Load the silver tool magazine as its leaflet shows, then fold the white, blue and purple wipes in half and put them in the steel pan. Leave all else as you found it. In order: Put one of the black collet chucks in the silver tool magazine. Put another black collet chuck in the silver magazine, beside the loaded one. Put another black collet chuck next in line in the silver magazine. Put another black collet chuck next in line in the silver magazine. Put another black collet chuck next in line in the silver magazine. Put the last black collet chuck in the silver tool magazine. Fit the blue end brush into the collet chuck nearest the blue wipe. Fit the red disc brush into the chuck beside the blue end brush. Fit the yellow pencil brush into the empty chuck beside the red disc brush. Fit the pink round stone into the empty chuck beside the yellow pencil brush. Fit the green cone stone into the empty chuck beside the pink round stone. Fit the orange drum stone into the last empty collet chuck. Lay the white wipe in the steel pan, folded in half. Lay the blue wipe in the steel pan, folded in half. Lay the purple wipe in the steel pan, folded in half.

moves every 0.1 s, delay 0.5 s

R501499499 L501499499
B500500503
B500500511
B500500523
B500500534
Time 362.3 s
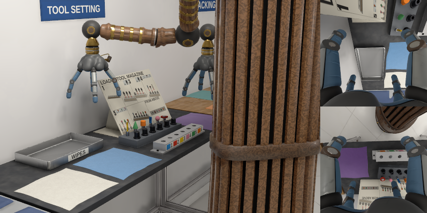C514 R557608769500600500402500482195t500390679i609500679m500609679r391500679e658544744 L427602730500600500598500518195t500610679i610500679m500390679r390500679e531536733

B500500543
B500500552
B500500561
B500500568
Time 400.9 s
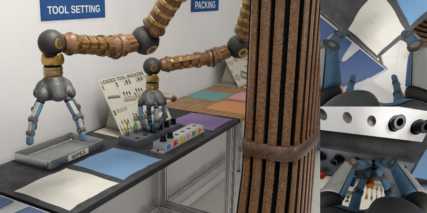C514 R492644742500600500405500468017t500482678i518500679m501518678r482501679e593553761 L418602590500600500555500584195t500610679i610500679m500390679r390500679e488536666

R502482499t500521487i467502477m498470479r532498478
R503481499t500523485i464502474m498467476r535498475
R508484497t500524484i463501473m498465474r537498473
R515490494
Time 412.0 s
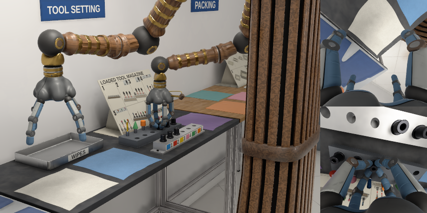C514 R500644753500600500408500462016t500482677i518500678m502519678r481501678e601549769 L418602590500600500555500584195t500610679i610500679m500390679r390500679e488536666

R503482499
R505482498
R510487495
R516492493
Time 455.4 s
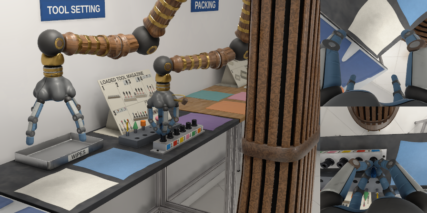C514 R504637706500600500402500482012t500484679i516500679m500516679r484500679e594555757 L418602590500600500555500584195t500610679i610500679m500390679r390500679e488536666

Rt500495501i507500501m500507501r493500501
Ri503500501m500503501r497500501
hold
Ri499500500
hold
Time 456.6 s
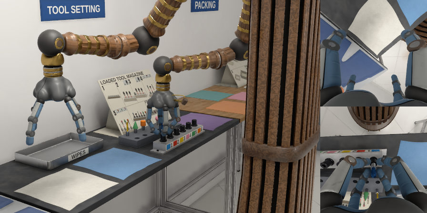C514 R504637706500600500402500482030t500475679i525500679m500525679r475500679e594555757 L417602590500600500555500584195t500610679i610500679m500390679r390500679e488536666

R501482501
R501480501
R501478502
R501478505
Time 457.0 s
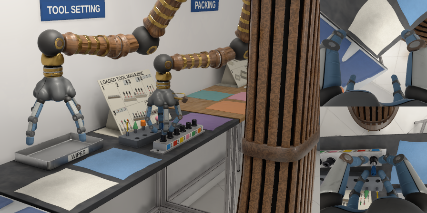C514 R504634706500600500402500482048t500466679i534500679m500534679r466500679e595555757 L418602590500600500555500584195t500610679i610500679m500390679r390500679e488536666

R501485514
R501494523
R502500529
R502502530
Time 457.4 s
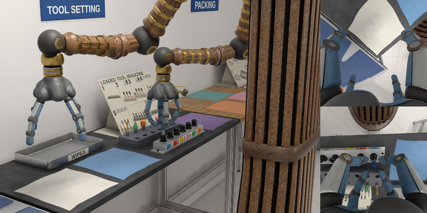C514 R504627706500600500402500482050t500465679i534500679m500535679r465500679e594554759 L417602590500600500555500584195t500610679i610500679m500390679r390500679e488536666

R502503531
R501504532
R502504533
R502504533
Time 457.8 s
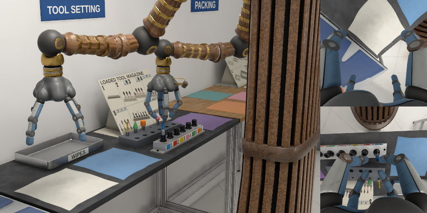C514 R504620714500600500402500482050t500465679i535500679m500535679r465500679e596552764 L417602590500600500555500584195t500610679i610500679m500390679r390500679e488536666

R502504533e508494510
R501504534
R502504534
R501504534
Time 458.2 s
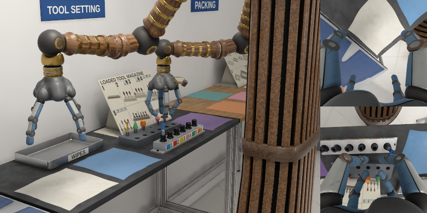C514 R504622726500600500402500482050t500465679i535500679m500535679r465500679e599549769 L418602590500600500555500584195t500610679i610500679m500390679r390500679e488536666

R501504533
R502504533
R502503533
R501503531
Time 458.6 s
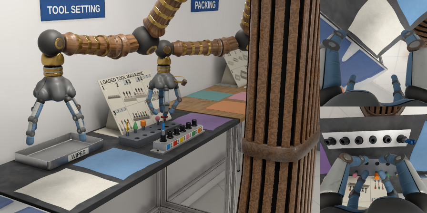C514 R505624743500600500402500482050t500465679i535500679m500535679r465500679e604545776 L418602590500600500555500584195t500610679i610500679m500390679r390500679e488536666

R501503531
R502503530
R501503528
R501503527
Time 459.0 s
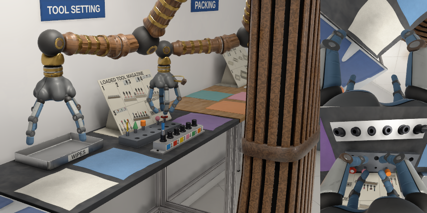C514 R505626758500600500402500482050t500465679i535500679m500535679r465500679e607541780 L418602590500600500555500584195t500610679i610500679m500390679r390500679e488536666

R502504525
R501507522
R501512515
R501516509
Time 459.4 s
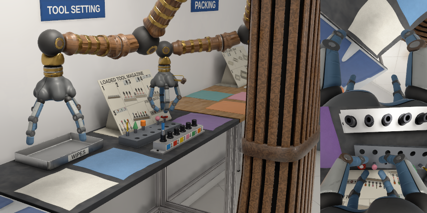C514 R506628770500600500402500482050t500465679i535500679m500535679r465500679e608539783 L418601590500600500555500584195t500610679i610500679m500390679r390500679e488536666

R501516503
R501515500
R500513498
R501511499
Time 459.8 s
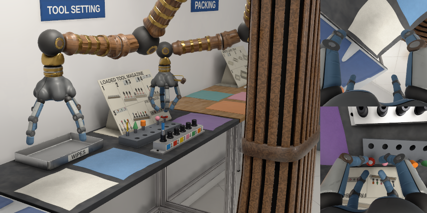C514 R506631782500600500402500482050t500465679i535500679m500535679r465500679e608537785 L418601590500600500555500584195t500610679i610500679m500390679r390500679e488536666

R501508499
R501505499
R501502499
hold
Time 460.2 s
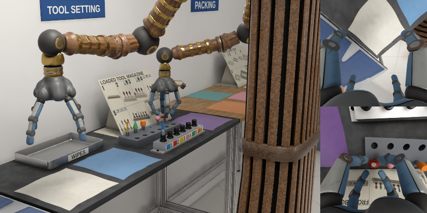C514 R506638784500600500402500482050t500465679i535500679m500535679r465500679e607539783 L418601590500600500555500584195t500610679i610500679m500390679r390500679e488536666

hold
hold
hold
hold
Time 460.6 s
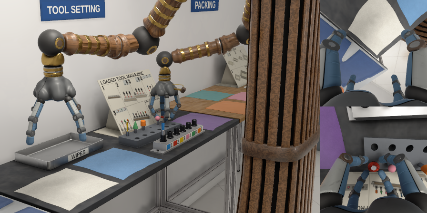C514 R506642784500600500402500482050t500465679i535500679m500535679r465500679e606540782 L418601590500600500555500584195t500610679i610500679m500390679r390500679e488536666

R500499498
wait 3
Rt500505500i495500500m500495500r505500500
hold
Rt500505500i495500500m500495500r505500500
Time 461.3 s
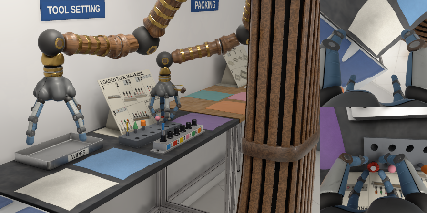C514 R506642784500600500402500482050t500465679i535500679m500535679r465500679e606540782 L418601590500600500555500584195t500610679i610500679m500390679r390500679e488536666

Rt500505500i495500500m500495500r505500500
Rt500505500i495500500m500495500r505500500
Rt500505500i495500500m500495500r505500500
Rt500500499i494500500m500499500r501500500
Rt500505498i494500497m500493497r507500497
Rt500511494i486500492m500484492r516500492
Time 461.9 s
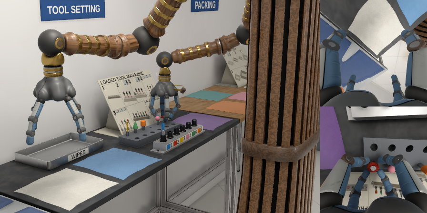C514 R506642784500600500402500482040t500470679i530500679m500530679r469500679e606540782 L418601590500600500555500584195t500610679i610500679m500390679r390500679e488536666

Rt500513494i484500491m500482491r519500491
Rr518500491
hold
hold
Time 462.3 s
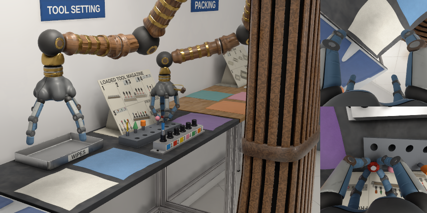C514 R506642784500600500402500482035t500473679i526500680m500528680r472500680e606540782 L418601590500600500555500584195t500610679i610500679m500390679r390500679e488536666

R501497499
R501494499
R501492499
R501491500
R500490500
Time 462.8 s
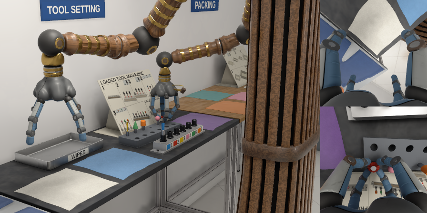C514 R506642784500600500402500482032t500475679i525500679m500526679r473500679e606540782 L418601590500600500555500584195t500610679i610500679m500390679r390500679e488536666

R500489499
R501487499i484499491m500482490r518500490
R501486500t500513493i481499490m500479489r521500489e498494507
R500485500t500515493i479499489m500478488r523500488
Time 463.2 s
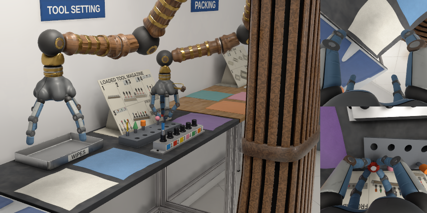C514 R506639784500600500402500482032t500475679i525500679m500526679r473500679e607539783 L418601590500600500555500584195t500610679i610500679m500390679r390500679e488536666

R501484499t500516492i478499488m500477488r524500487
R501483498
R502482498
R503483494
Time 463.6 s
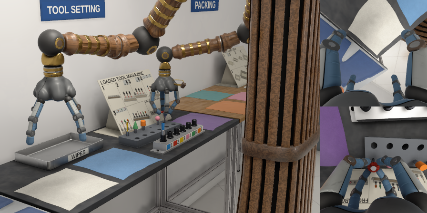C514 R506635784500600500402500482032t500475679i525500678m500526679r473500679e608538784 L418601590500600500555500584195t500610679i610500679m500390679r390500679e488536666

R506485490
R508491485
R509496482
R510498480
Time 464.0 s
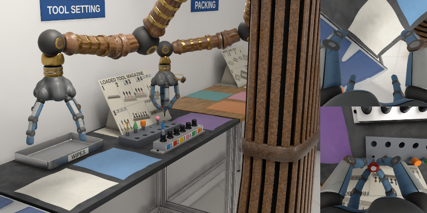C514 R506628784500600500402500482031t500475679i525500678m500526679r474500679e609536786 L418601590500600500555500584195t500610679i610500679m500390679r390500679e488536666

R510499480
R510499479
R510499478
R507499478
